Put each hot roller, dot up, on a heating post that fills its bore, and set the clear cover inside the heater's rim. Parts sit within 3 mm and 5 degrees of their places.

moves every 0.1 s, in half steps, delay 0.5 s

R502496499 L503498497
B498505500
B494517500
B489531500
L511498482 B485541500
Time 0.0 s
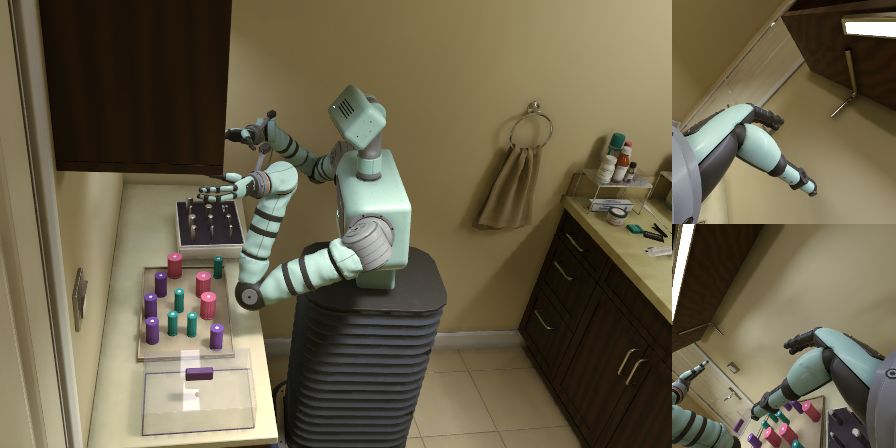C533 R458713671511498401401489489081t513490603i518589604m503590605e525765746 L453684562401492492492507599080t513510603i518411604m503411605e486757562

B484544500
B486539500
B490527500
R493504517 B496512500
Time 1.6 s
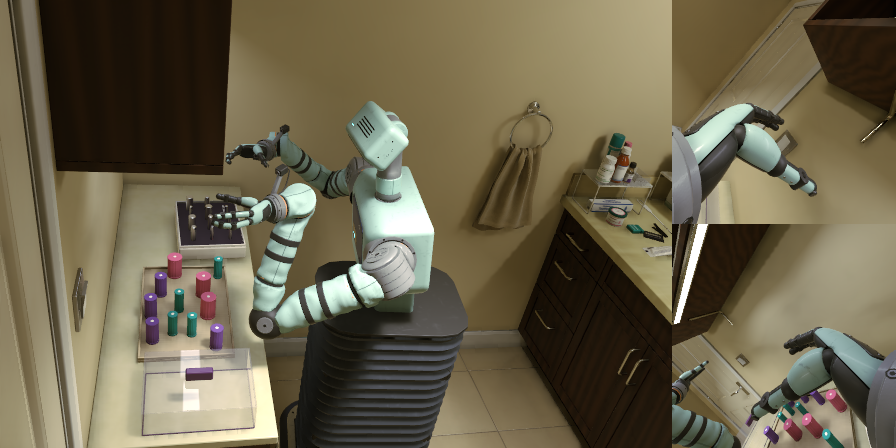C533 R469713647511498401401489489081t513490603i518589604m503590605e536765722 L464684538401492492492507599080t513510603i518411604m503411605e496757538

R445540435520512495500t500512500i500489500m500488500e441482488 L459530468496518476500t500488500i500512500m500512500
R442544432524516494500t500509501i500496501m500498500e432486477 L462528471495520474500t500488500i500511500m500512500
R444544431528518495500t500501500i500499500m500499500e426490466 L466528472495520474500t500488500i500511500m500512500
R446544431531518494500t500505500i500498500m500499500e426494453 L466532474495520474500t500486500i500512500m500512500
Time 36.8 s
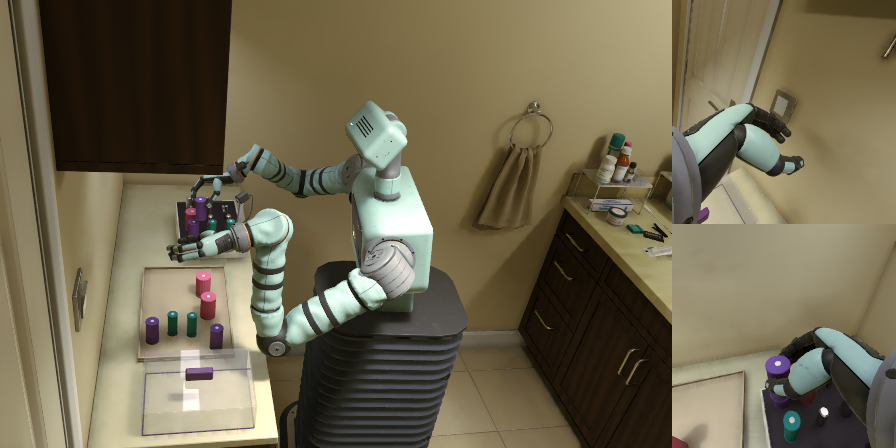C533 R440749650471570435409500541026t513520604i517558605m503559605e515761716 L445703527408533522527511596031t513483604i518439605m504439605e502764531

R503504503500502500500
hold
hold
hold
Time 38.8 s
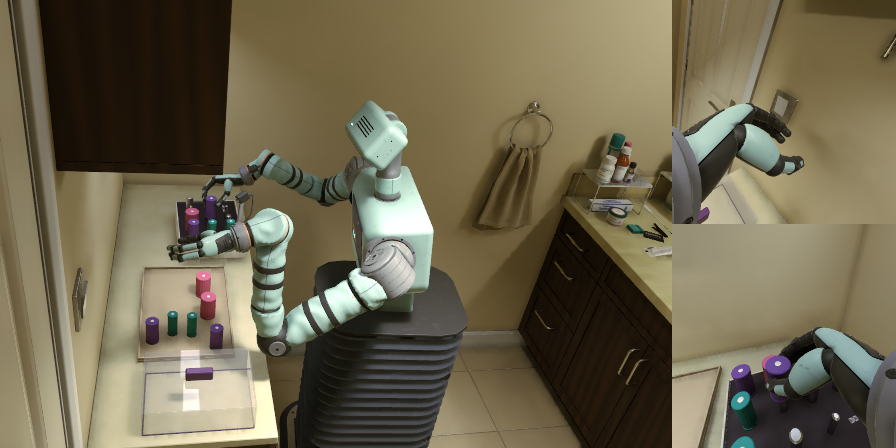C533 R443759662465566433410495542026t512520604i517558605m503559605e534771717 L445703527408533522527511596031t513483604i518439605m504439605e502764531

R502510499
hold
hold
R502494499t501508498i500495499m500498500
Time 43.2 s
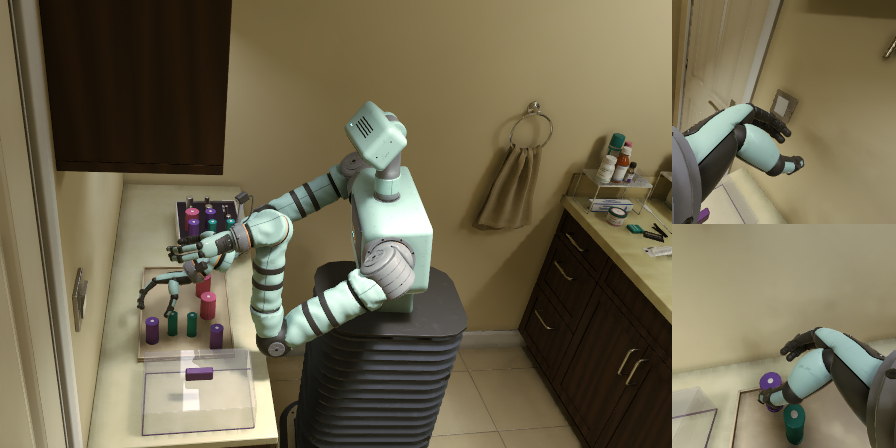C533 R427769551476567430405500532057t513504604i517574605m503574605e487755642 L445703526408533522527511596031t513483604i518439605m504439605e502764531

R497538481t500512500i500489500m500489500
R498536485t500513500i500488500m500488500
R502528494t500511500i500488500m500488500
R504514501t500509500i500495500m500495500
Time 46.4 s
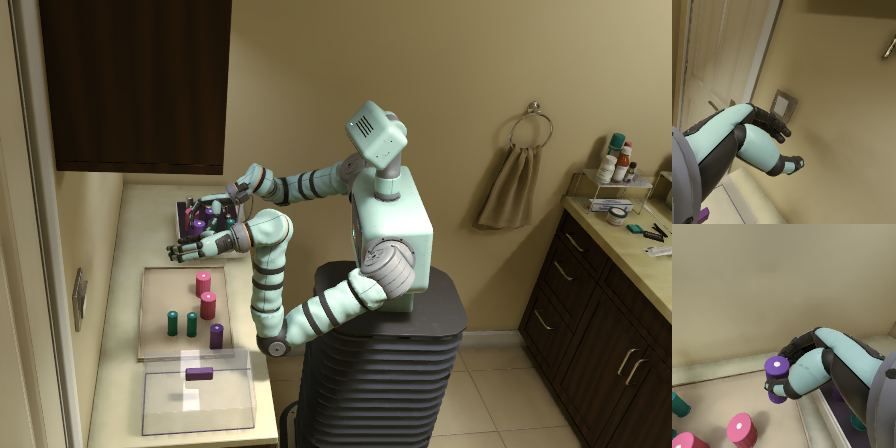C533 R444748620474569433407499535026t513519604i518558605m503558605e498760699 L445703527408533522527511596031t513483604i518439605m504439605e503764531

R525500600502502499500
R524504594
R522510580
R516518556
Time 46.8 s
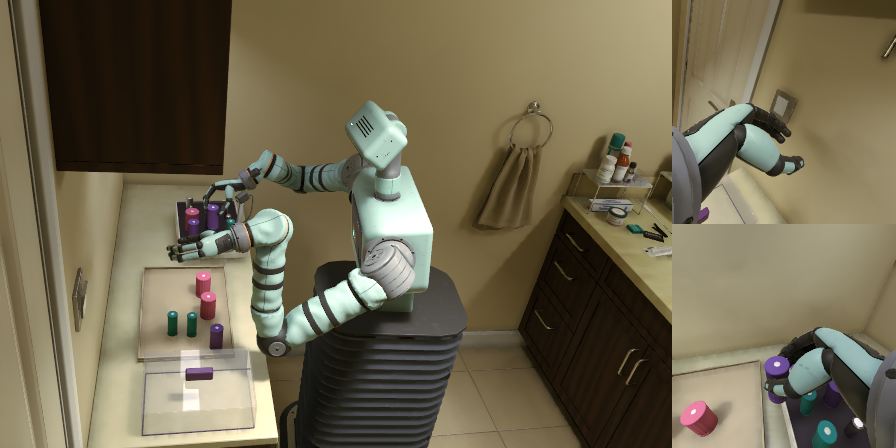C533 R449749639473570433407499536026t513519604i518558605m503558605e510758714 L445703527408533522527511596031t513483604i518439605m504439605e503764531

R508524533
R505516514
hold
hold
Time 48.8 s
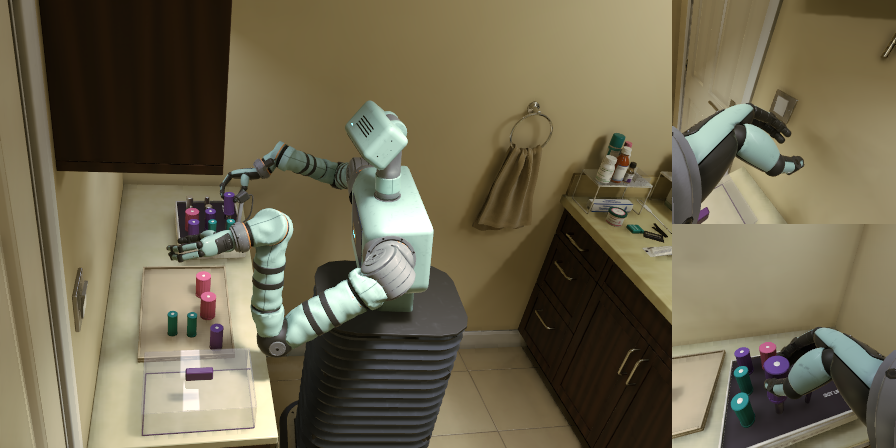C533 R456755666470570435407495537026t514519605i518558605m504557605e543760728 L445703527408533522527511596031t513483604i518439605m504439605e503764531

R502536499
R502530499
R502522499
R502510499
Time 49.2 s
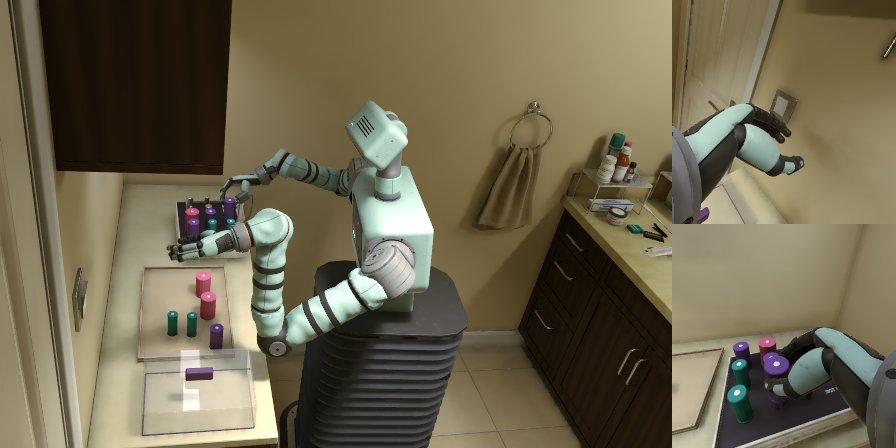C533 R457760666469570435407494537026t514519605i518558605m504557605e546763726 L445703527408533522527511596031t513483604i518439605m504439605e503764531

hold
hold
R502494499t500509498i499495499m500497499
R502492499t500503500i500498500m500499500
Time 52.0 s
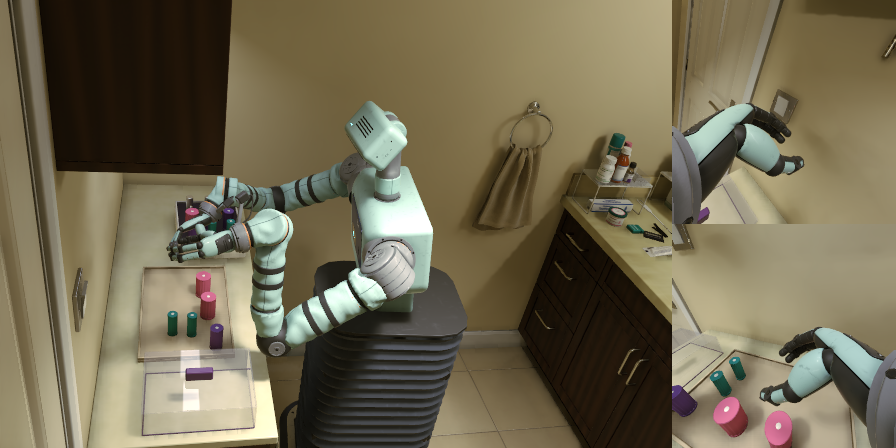C533 R440756586519568430404500474051t512508605i518571605m503571606e490762679 L445703526408533522527511596031t513483604i518439605m504439605e502764531

R494544455498494499500
R497542481499496502500
R501526496
R502506501
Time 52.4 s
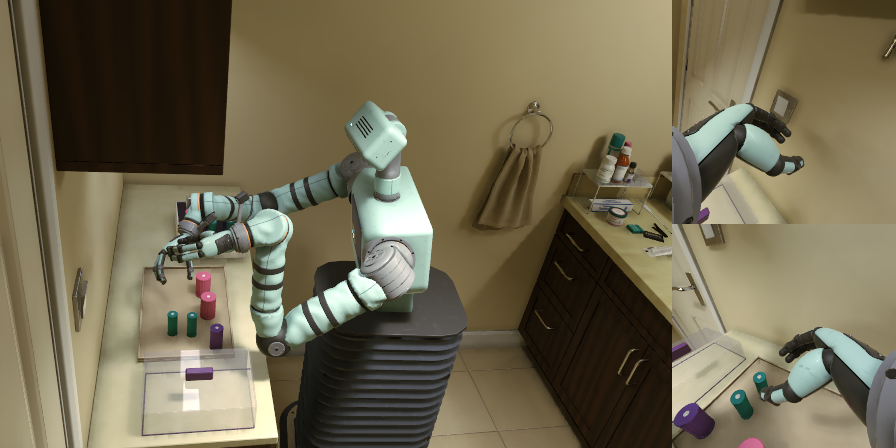C533 R435761565531567433409501459051t512508605i518571605m503571606e485757661 L445703526408533522527511596031t513483604i518439605m504439605e502764531

R502498501500502500500
hold
hold
hold
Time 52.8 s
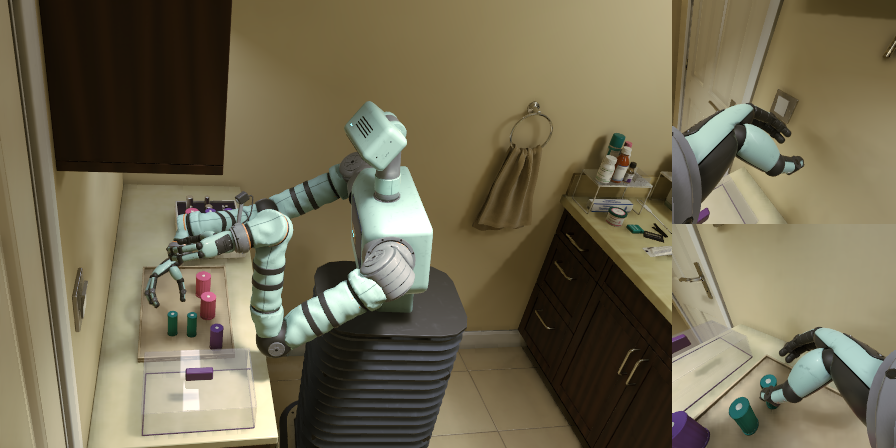C533 R434769559534567434411500455051t512508605i518571605m503571606e486758654 L445703526408533522527511596031t513483604i518439605m504439605e502764531

hold
R503496505
hold
hold
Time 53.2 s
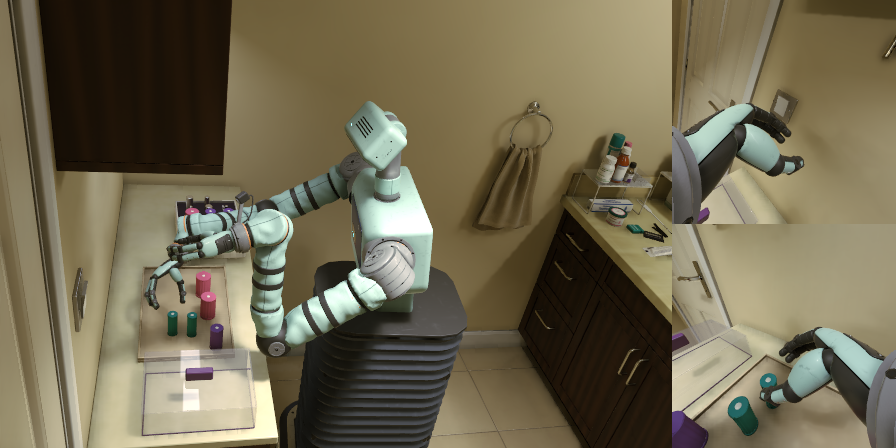C533 R434769558533567434411500455051t512508605i518571605m503571606e486758654 L445703526408533522527511596031t513483604i518439605m504439605e502764531

hold
R511520491t500504500i500495500m500494500e495492503
R517540482t500510500i500489500m500488500e500498500
R512538487t500511500i500488500m500487500e506508493
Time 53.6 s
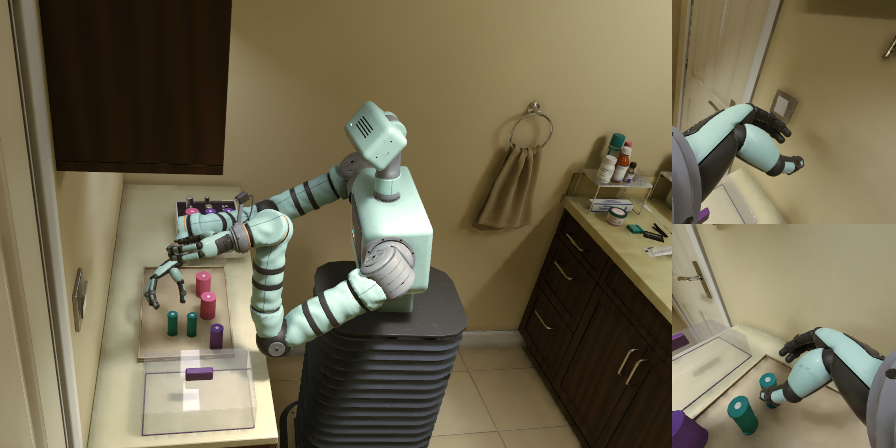C533 R434769559533567434410500455051t512508605i518571605m503571606e486758654 L445703526408533522527511596031t513483604i518439605m504439605e502764531

R508528494t500511500i500488500m500487500
R504514499500498500500t500511500i500494500m500494500
Rt500504500i500494500m500494500
Rt500502500i500496500
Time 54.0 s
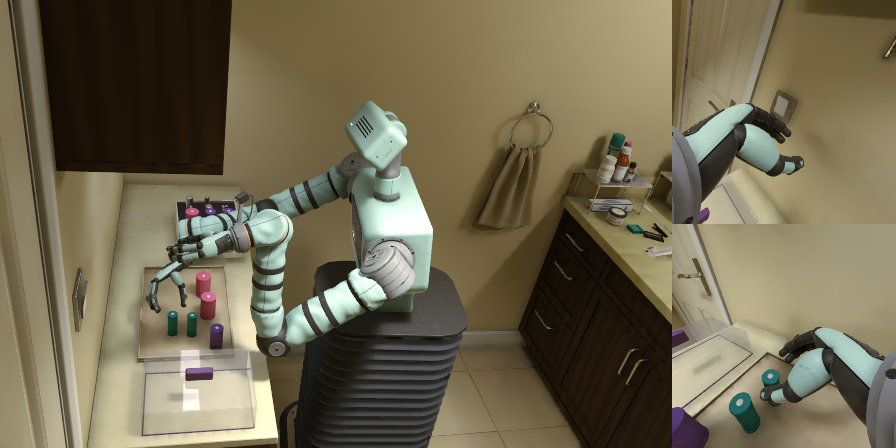C533 R436774557533567434410500455043t512511605i518567606m503566606e486758655 L445703526408533522527511596031t513483604i518439605m504439605e503764531

Rt500503499i499496499m500497499
Rt501509497i499495498m500497498
R504494501
R504474501t501511498i500494499m500496499
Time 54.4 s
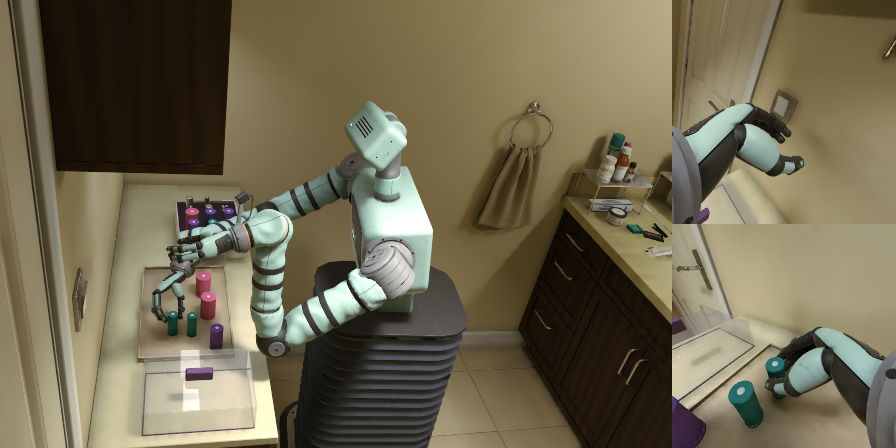C533 R436778556534567434411500455022t513522605i518556606m503555606e487760654 L445703526408533522527511596031t513483604i518439605m504439605e502764531

R501450502t500509498
R500424506500502500500e485476502
R502404515e483470508
R500404537500506500500
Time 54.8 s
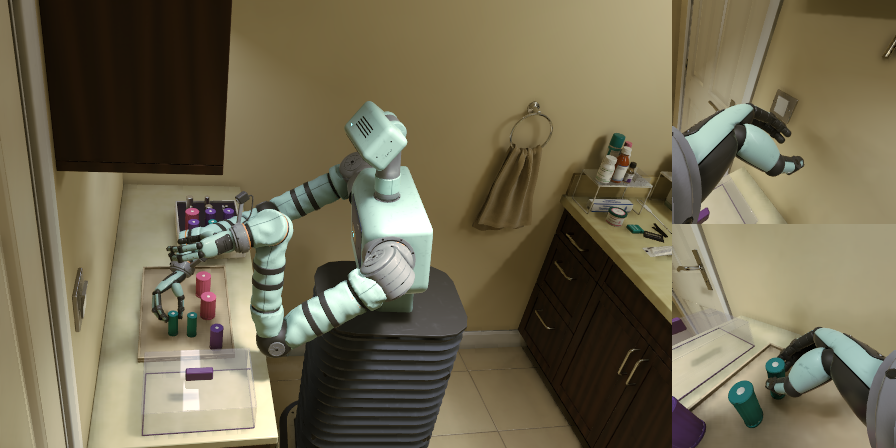C533 R436778556534567434411500455020t513522605i518554605m503553605e487760654 L445703526408533522527511596031t513483604i518439605m504439605e502764531

R498414560500512500500
R496438584500516500500
R494462600502518501500
R493480608502520501500
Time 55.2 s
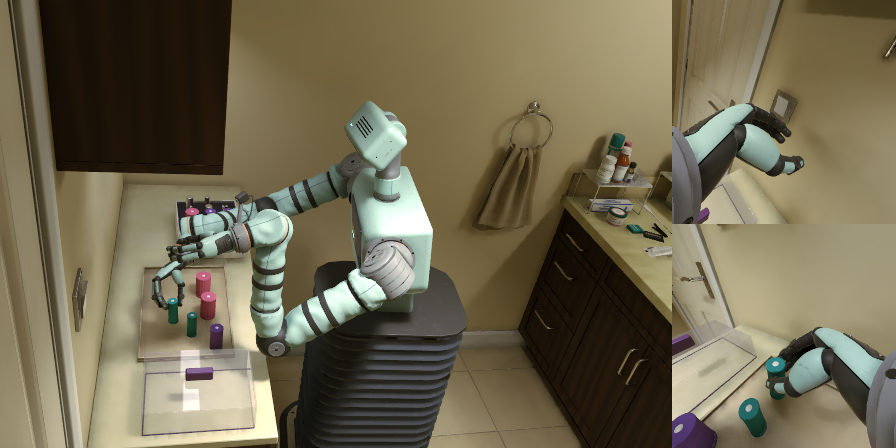C533 R436763557533567434410500456019t512522605i518554606m503553606e484755656 L445703526408533522527511596031t513483604i518439605m504439605e502764531

R495492609502522499500
R495498611502522499500
R493500608502524499500
R493500608502524499500e534506573
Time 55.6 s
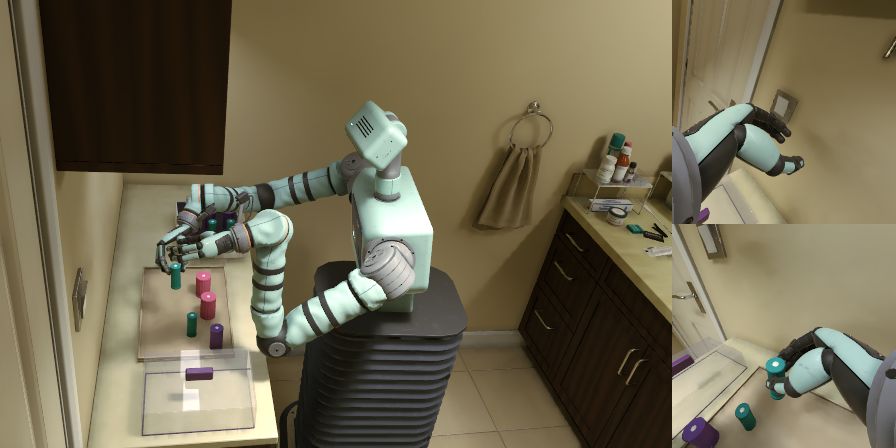C533 R435749574524568430406500467019t512522605i518554606m503553606e482751670 L445703526408533522527511596031t513483604i518439605m504439605e503764531

R493498610502524501500e537504570
R495498611504526501500e539498571
R495500609504526499500e542494567
R494500606502524499500
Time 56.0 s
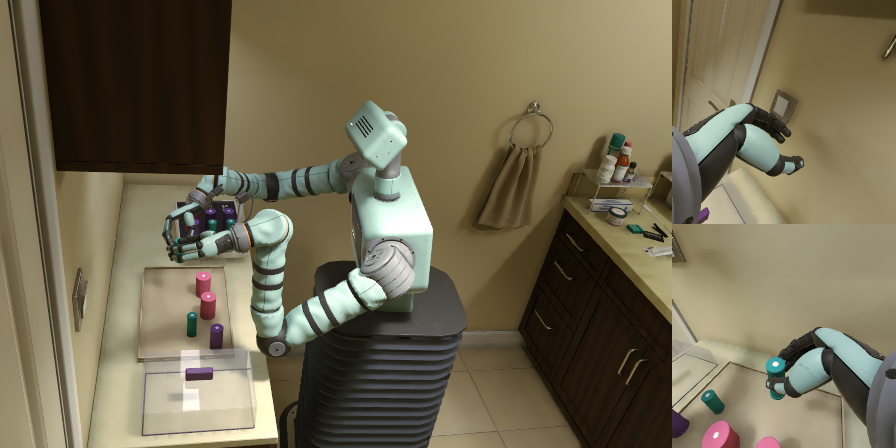C533 R433749598512568428401501485019t512522605i518554606m503553606e488752689 L445703526408533522527511596031t513483604i518439605m504439605e503764531

R494498606502524499500
R493498608504524499500
R493500608502522501500
R493500608502520501500
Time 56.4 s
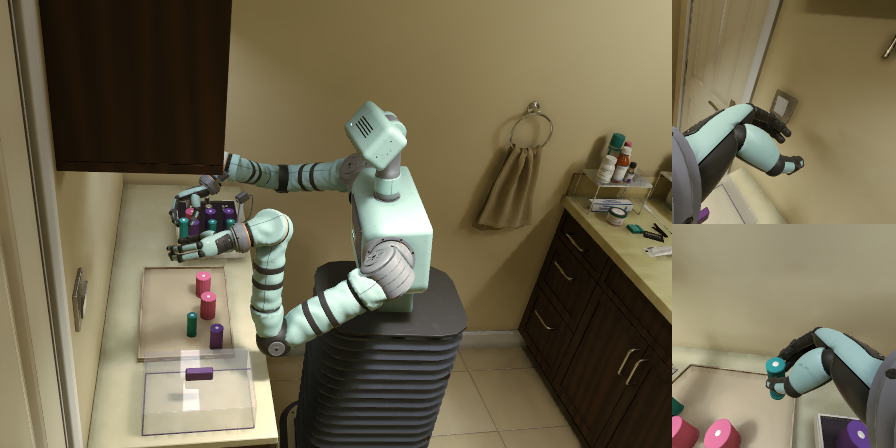C533 R431749623497570428400500504019t512522605i518554606m503553606e497752705 L445703527408533522527511596031t513483604i518439605m504439605e502764531

R492500606502518499500e546490537
R492504597502516499500
R495510588502512501500
R497518564
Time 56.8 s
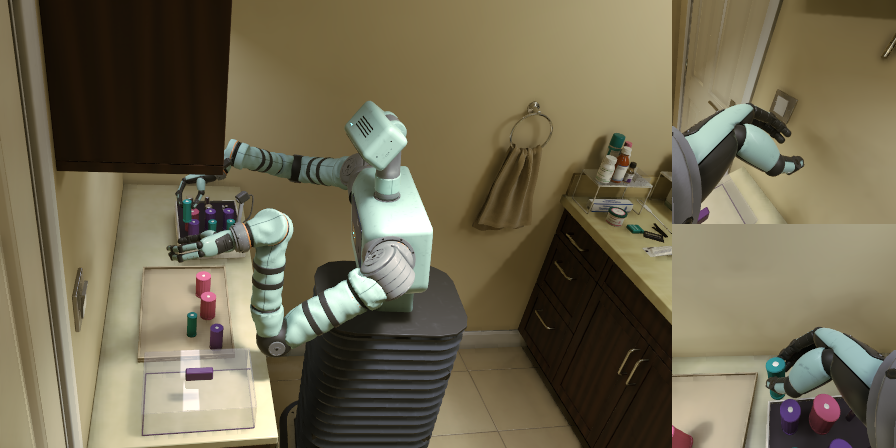C533 R429749647485571431402500522019t512522605i518554606m503553606e509749719 L445703527408533522527511596031t513483604i518439605m504439605e502764531

R499522535502502501500
R501514513
hold
R502498499500502500500
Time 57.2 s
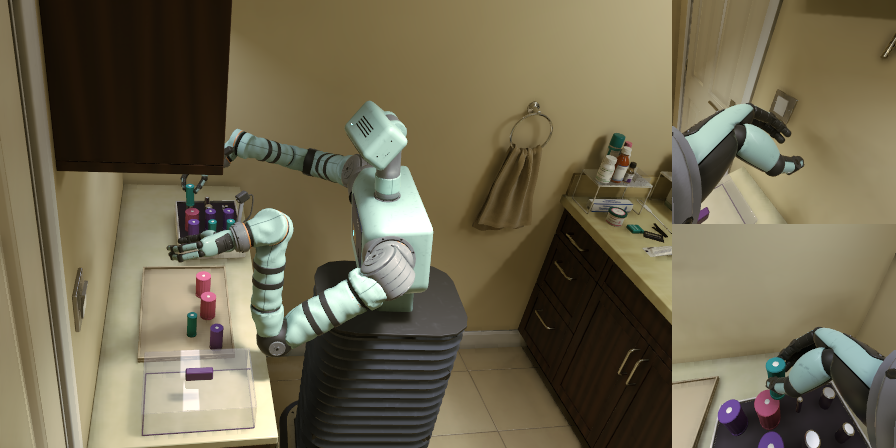C533 R427750669477571434406501533019t512522605i518554606m503553606e519747726 L445703527408533522527511596031t513483604i518439605m504439605e502764531

R502496499
hold
hold
hold
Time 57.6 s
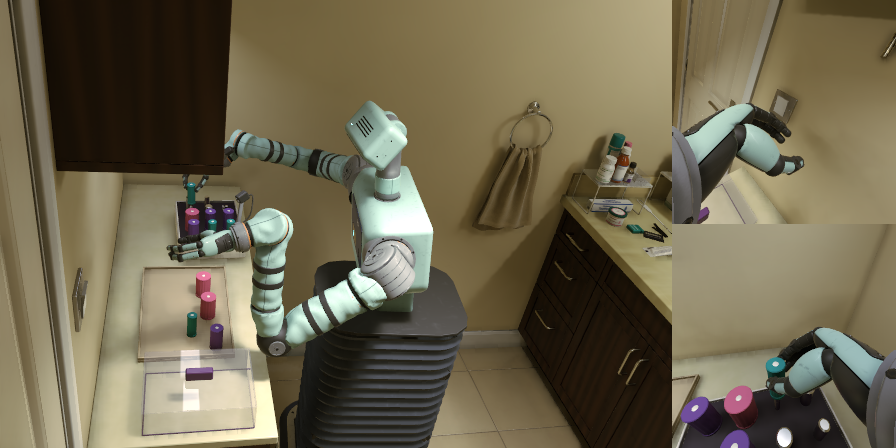C533 R427754674477572434406500534019t512522605i518554606m503553606e522748727 L445703527408533522527511596031t513483604i518439605m504439605e502764531

R501496496
R502496494
hold
hold
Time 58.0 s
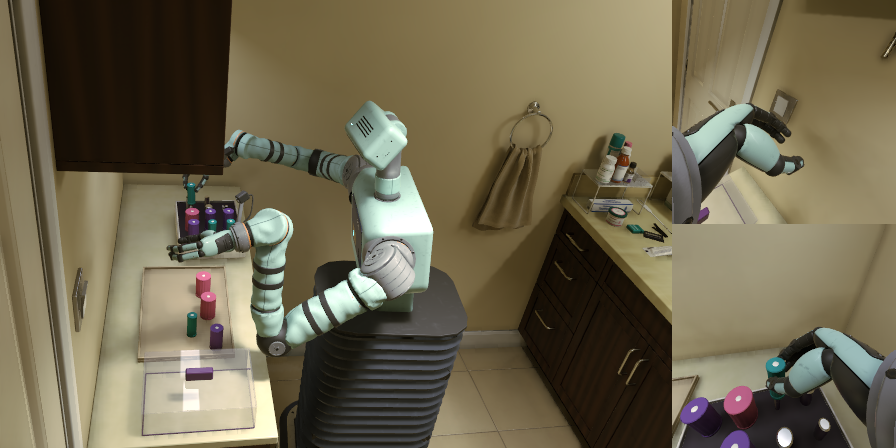C533 R427754674476572435406500534019t512522605i518554606m503553606e522748727 L445703527408533522527511596031t513483604i518439605m504439605e502764531

hold
R505502497499498504500
R507508498498498508500
R506512500
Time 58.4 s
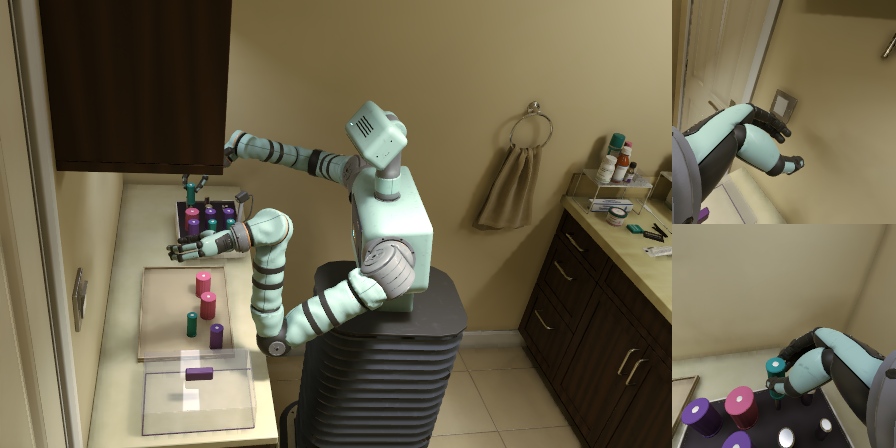C533 R427754673476572435406500534019t512522605i518554606m503553606e521748727 L445703527408533522527511596031t513483604i518439605m504439605e502764531

R502516499
R502522499
R502528499
R502534499
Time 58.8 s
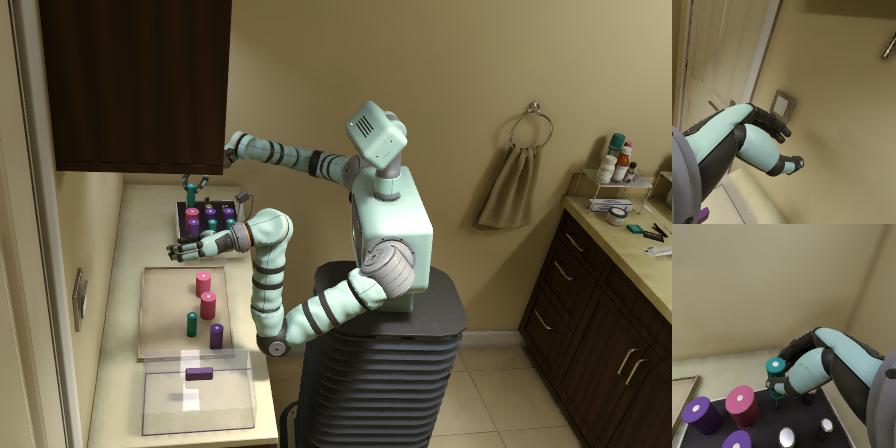C533 R427755673475571434406498534019t512522605i518554606m503553606e523750727 L445703527408533522527511596031t513483604i518439605m504439605e502764531

R502536499
R502530499
R502520499
R502510499
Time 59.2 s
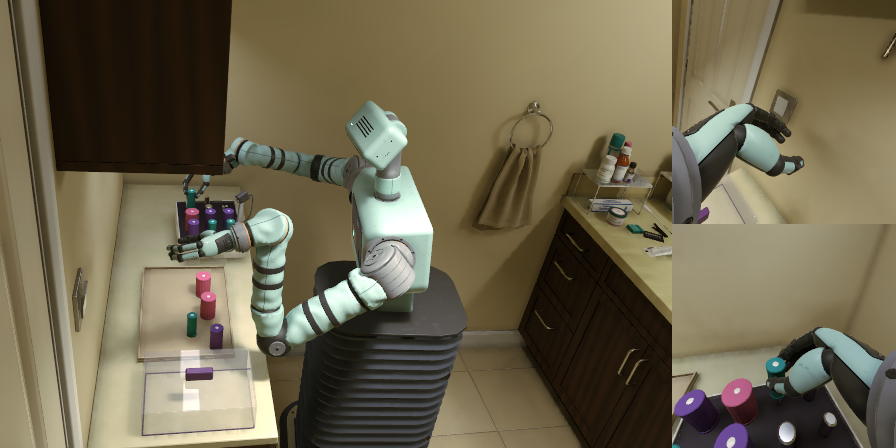C533 R427761673475570434406498533019t512522605i518554606m503553606e525753726 L445703527408533522527511596031t513483604i518439605m504439605e502764531

hold
hold
hold
R502494499t500504499i500497499m500498499
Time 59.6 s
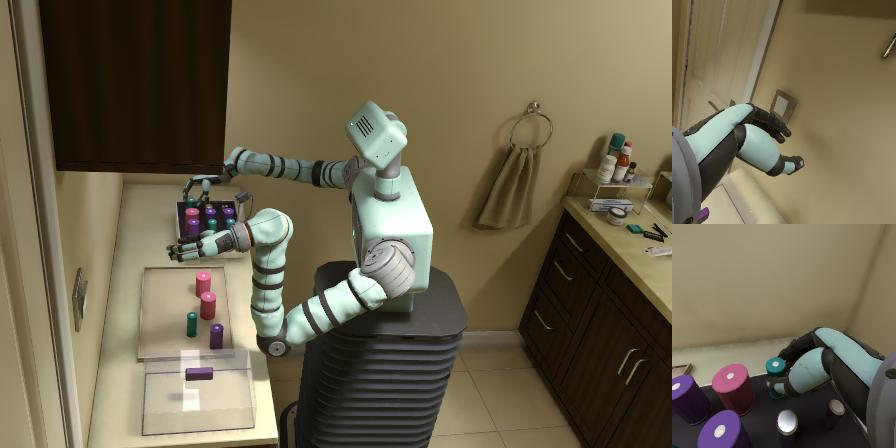C533 R427768673475570434406498534019t512522605i518554606m503553606e526757724 L445703527408533522527511596031t513483604i518439605m504439605e502764531

R502492499t500499500i500499500m500499500
R502490499i500501500m500501500
R502486499t500499500i500502500m500502500
R502468499t500498500i500503500m500503500e492494500
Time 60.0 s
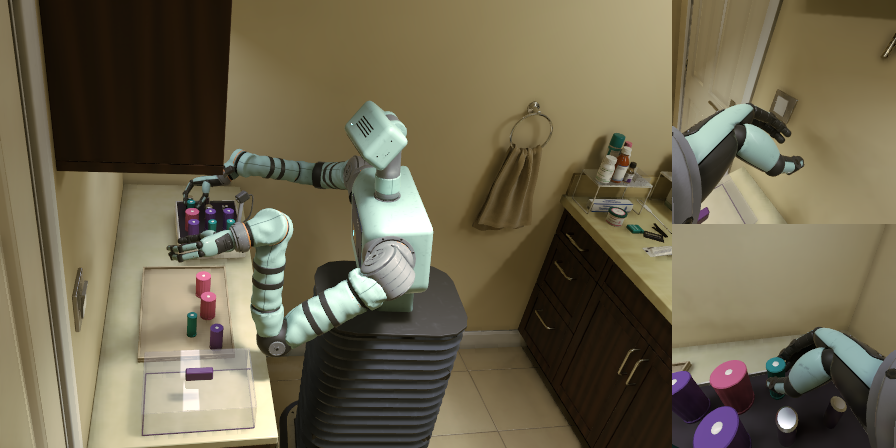C533 R427769673475570434406498534019t512522605i518554606m503553606e526758724 L445703527408533522527511596031t513483604i518439605m504439605e502764531

R505450491t500497500i500503500m500503500
R515450461t500492500i500509500m500510500
R523460430500498500500t500488500i500513499m500514499
R528472410t501484500i500516499m500516499
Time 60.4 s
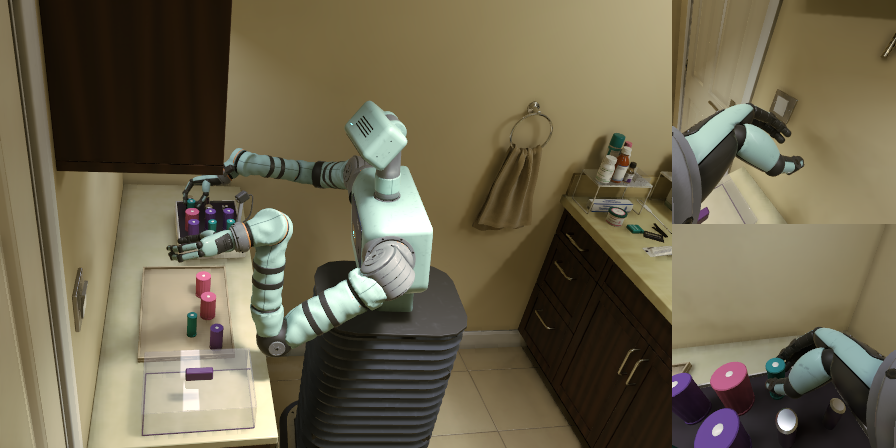C533 R427768673475570434406498534022t512520605i518555606m503554606e526757724 L445703527408533522527511596031t513483604i518439605m504439605e502764531

R533484401500496500500t501485499i500515499m501516499
R533490401499494498500t500491500
R533494401499494498500
R533496401500494500500m500502500
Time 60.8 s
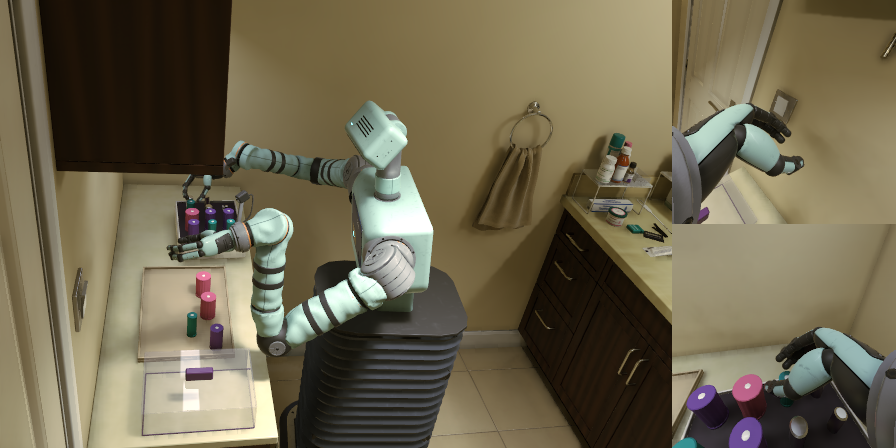C533 R429758665475570434406498533038t512513605i518564606m503563606e522754724 L445703527408533522527511596031t513483604i518439605m504439605e502764531

R534496399500494500500
R535496402499494498500
R535500402499494498500
R532506403500494500500
